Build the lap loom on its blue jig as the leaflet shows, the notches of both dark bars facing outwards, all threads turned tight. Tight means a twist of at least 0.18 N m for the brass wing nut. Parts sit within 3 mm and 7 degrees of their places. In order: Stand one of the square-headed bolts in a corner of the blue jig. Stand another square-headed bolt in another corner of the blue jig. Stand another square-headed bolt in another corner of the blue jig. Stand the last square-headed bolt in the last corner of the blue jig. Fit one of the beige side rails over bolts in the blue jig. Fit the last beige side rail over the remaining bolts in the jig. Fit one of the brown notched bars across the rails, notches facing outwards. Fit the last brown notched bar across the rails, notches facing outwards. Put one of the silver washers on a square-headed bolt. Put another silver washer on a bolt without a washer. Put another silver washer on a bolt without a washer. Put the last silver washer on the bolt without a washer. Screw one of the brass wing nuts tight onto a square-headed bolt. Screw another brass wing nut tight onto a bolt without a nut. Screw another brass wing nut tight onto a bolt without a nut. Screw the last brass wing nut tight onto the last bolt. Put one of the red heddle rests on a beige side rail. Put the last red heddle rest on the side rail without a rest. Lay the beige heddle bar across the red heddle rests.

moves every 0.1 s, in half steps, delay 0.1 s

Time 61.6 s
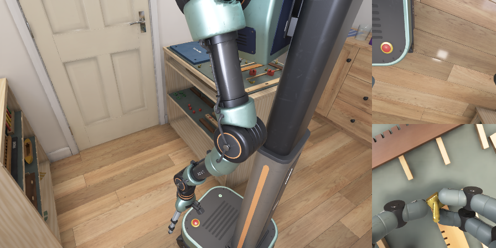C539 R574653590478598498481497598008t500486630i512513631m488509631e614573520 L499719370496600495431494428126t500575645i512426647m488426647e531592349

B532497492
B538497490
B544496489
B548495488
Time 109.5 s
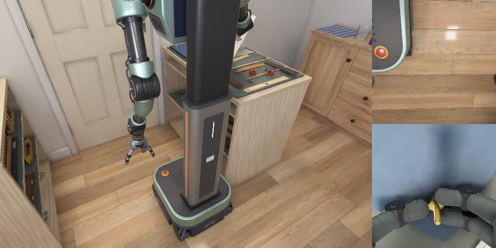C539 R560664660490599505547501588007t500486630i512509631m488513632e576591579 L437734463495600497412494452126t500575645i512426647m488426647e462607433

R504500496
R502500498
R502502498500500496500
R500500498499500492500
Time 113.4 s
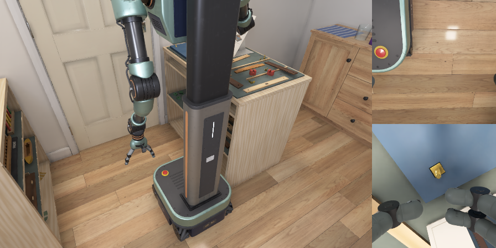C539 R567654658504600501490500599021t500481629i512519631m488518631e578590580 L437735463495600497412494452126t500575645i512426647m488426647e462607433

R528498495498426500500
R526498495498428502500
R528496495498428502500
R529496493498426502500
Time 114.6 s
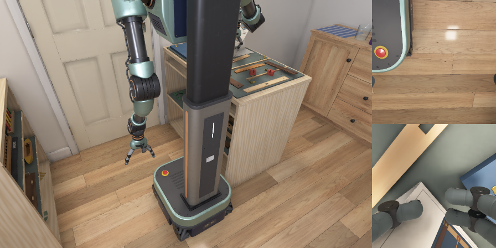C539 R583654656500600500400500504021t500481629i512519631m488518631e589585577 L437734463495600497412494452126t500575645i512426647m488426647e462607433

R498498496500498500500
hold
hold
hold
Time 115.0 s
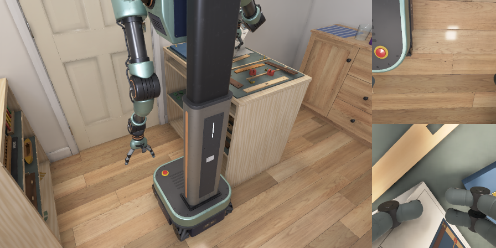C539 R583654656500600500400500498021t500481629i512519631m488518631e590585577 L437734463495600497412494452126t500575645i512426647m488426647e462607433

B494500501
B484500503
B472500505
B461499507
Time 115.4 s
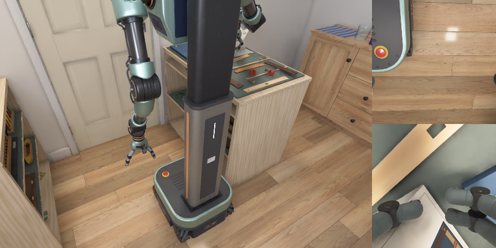C539 R583655654500600500400500498021t500481629i512519631m488518631e591585575 L439735460495600496413494452126t500575645i512426647m488426647e463607431

R505492491 B451499508
B442499509
B437500510
B433499512
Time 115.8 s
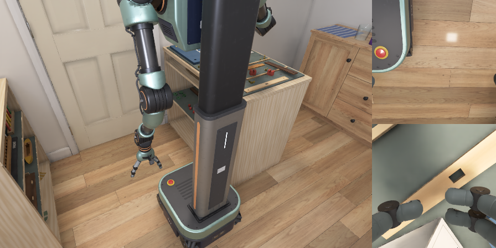C539 R591654637500600500400500496021t500481629i512519631m488518631e599585561 L451734440495600496414494450126t500575645i512426647m488426647e475607414

B430499513
B429498512
B432499511
B436499511
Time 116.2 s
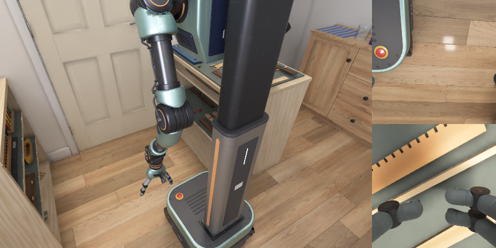C539 R600654615500600500400500492021t500481629i512519631m488518631e610585540 L467735414495600496415494447126t500575645i512426647m488426647e492607389

B441499511
B448499509
B457500507
B467500505
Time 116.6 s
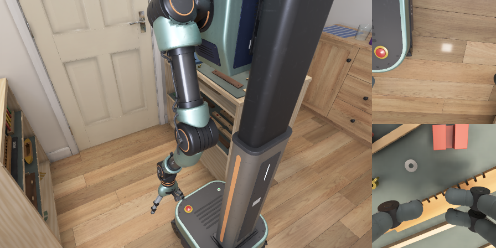C539 R609654598500600500401500490021t500481629i512519631m488518631e621585522 L481734393495600496417494445126t500575645i512426647m488426647e507607367

B479500504
B490499502
B497496502
B496490505
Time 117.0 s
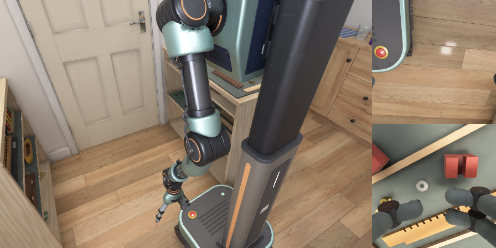C539 R612654592500600501401500489021t500481629i512519631m488518631e626585515 L486734386495600496418494444126t500575645i512426647m488426647e514607359

B492481510
B487473515
B483464519
B480457522
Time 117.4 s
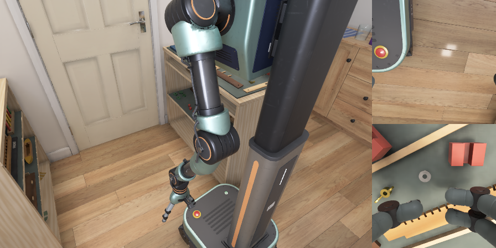C539 R614654596500600500401501485021t500481629i512519631m488518631e631585518 L495735386496600496419494441126t500575645i512426647m488426647e522607359

B478450525
B477446528
B475441531
B473436534
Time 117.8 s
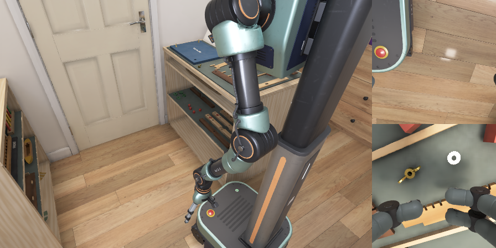C539 R623654605500600500402500478021t500481629i512519631m488518631e644585528 L520735387496600496424494435126t500575645i512426647m488426647e546607362

B472434534
B471432535
B470430536
B470431536
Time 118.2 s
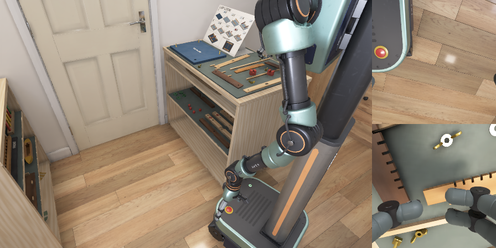C539 R632654618500600500405500469021t500481629i512519631m488518631e660585543 L551735391496600495431494428126t500575645i512426647m488426647e579607368

B472434535
B473437533
B475440532
B476444529
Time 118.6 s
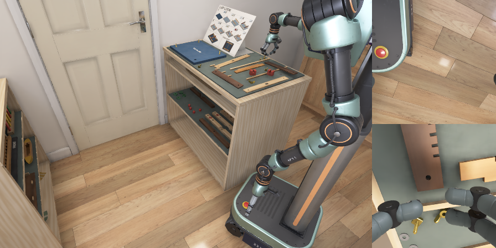C539 R641654632500600500409500459021t500481629i512519631m488518631e676585560 L582734397496600495438494422126t500575645i512426647m488426647e613607378

B478450526
B481457522
B484464519
B487471516
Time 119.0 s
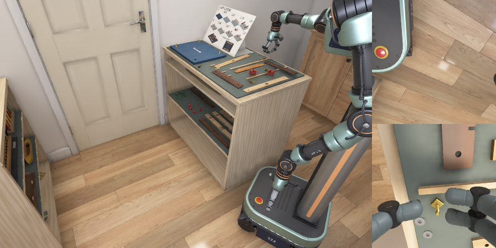C539 R646655643500600500412500453021t500481629i512519631m488518631e686585574 L605734405497600495444494417126t500575645i512426647m488426647e638607388

B490480511
B494487507
hold
hold
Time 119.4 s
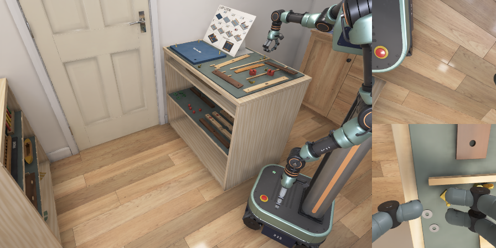C539 R647654647500600500413500450021t500481629i512519631m488518631e691585581 L613734408497600494446494416126t500575645i512426647m488426647e649607393

hold
hold
hold
hold
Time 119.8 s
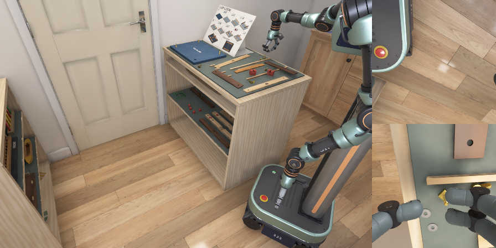C539 R647654646500600500413500450021t500481629i512519631m488518631e691585581 L612735407497600495446494416126t500575645i512426647m488426647e649607393

hold
hold
hold
R483508508500498500500
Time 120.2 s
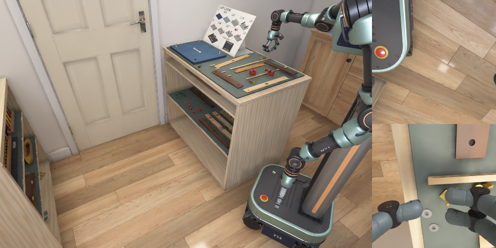C539 R647654647500600500413500450021t500481629i512519631m488518631e691585581 L613734408497600494446494416126t500575645i512426647m488426647e649607393

R468524518
R467544514500498500500
R483558506
R496554500
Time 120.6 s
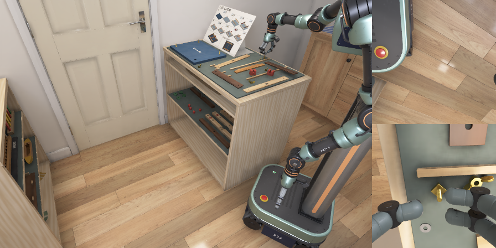C539 R642661649500600500414500449021t500481629i512519631m488518631e681585581 L613735408497600494446494416126t500575645i512426647m488426647e649607393

R502542498
R502522498
hold
hold
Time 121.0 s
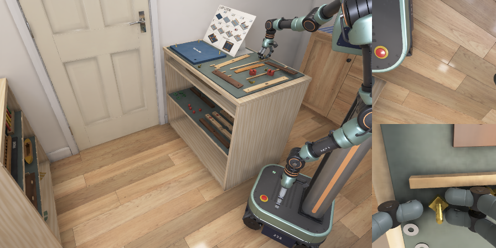C539 R642669650500600500414500449021t500481629i512519631m488518631e674585581 L613734408497600495446494416126t500575645i512426647m488426647e649607393

R502496498
hold
hold
hold
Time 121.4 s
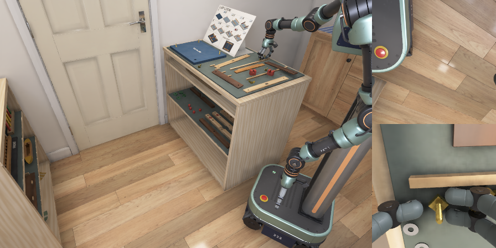C539 R642669650500600500414500449021t500481629i512519631m488518631e674585581 L613735407497600494446494416126t500575645i512426647m488426647e649607393

hold
hold
R502496500
hold
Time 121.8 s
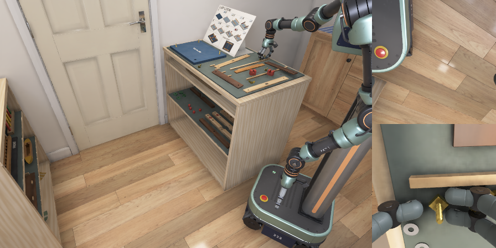C539 R642669650500600500414500449021t500481629i512519631m488518631e674585581 L613734408497600494446494416126t500575645i512426647m488426647e649607393

hold
hold
Rt500506500i500495500m500495500
hold
Ri500494500m500495500
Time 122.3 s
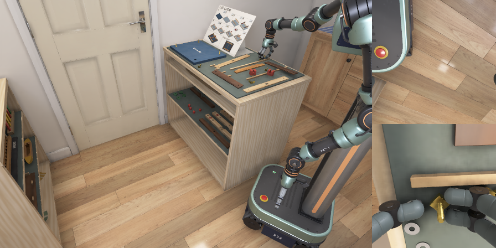C539 R642669650500600500414500449016t500483629i512517631m488516631e674585581 L613734408497600494446494416126t500575645i512426647m488426647e649607393

Rt500503500i500494500m500494500
Rt500503500i500494499m500494499
Rt500499500i500494499m500494499
Rt500500498i500498498m500498498
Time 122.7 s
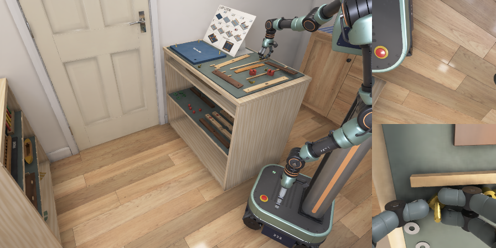C539 R642669650500600500414500449008t500486630i512512632m488512632e674585581 L613734407497600495446494416126t500575645i512426647m488426647e649607393

Rt500503497i500497497m500497497
Rt500506496i500497497m500497497
Ri500497498
Rt500504498i500498499m500498499
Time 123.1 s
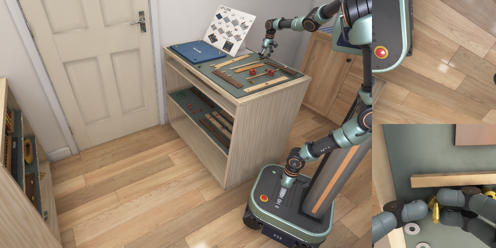C539 R642669650500600500414500449009t500485629i512511630m488511630e674585581 L613734408497600494446494416126t500575645i512426647m488426647e649607393

R500492498
R500486498
R502480498500498500500
R502478496
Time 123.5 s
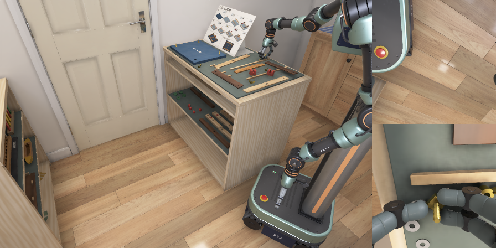C539 R642667650500600500414500449009t500486629i512511631m488512631e674585581 L613734408497600494446494416126t500575645i512426647m488426647e649607393

R502474498
R502478496
hold
R500494498
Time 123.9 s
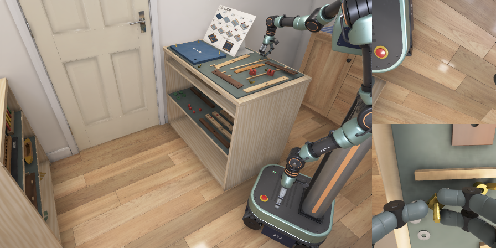C539 R642664650500600500414500449009t500486629i512511631m488512631e678586581 L613734408497600494446494416126t500575645i512426647m488426647e649607393

hold
hold
R500470496
R497446490
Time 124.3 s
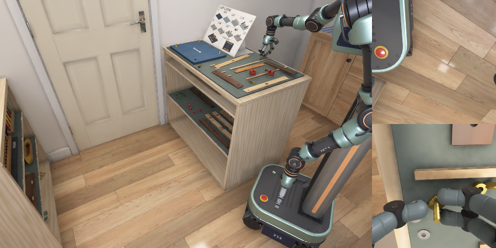C539 R642663650500600500414500449009t500486629i512511631m488512631e678585581 L613734408497600494446494416126t500575645i512426647m488426647e649607393

R476440468500494498500
R453458439498490496500
R433474419496486496500
R428490411496486496500i500497498m500497498
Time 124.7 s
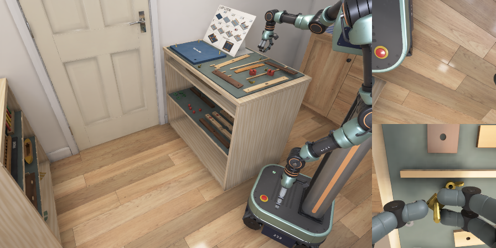C539 R636653642502600500417501445009t500486629i512511631m488512631e682587580 L613734407497600494446494416126t500575645i512426647m488426647e649607393

R424496408496484496500
R425498405496484496500i500498499
R426498407496484496500
R426498407496486496500
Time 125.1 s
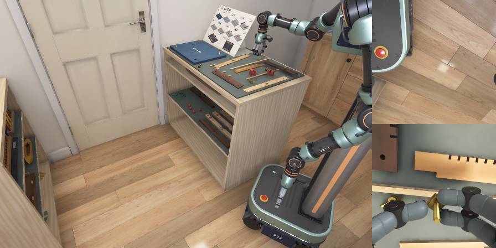C539 R620653624504600497423501436009t500486629i512511631m488512631e677595572 L613735407497600494446494416126t500575645i512426647m488426647e649607393

R424498408496486496500
R426498409496484496500
R424498408496484496500
R426496411496484498500
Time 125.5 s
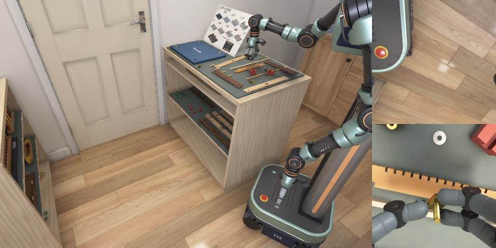C539 R604653605508600495431502428009t500486629i512511631m488512631e665601562 L613735407497600494446494416126t500575645i512426647m488426647e649607393

R428498409496484498500
R428498409496484498500
R430498413496486496500
R433498417496486496500
